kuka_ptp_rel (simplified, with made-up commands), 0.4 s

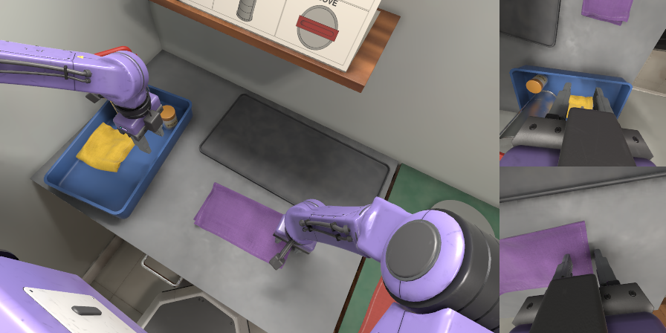R joints 109 -3 20 97 -47 -24 61, 436 -99 15, -1 3 -100, 9 -100 -3, 44. L joints 124 70 41 121 -65 -83 -13, 419 306 186, 0 0 -100, -99 -13 0, 44. Torso joints 825. Base. Camera 219 -79 798, 40 22 -89, 55 -84 4

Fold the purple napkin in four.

R: PTP_REL {A1 -1.01, A2 -0.33, A3 -0.16, A4 -0.96, A5 0.00, A6 0.10, A7 -0.10}
R: GRIP(37.9)
L: PTP_REL {A1 -0.11, A2 -0.18, A3 0.04, A4 -0.18, A5 0.08, A6 0.09, A7 -0.09}
